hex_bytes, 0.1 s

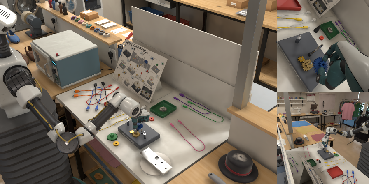R -43 990 1182, 0 100 -1, 42 1 91, 9, tips 17 29 107, 18 62 108, 6 45 63, -10 42 56, -22 42 51. Camera 1955, -2 55 83, 100 5 0

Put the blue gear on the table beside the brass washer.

88C73B8607F77FB68FFFF7FA80D7F88017EE7F4800800800800800800800800800
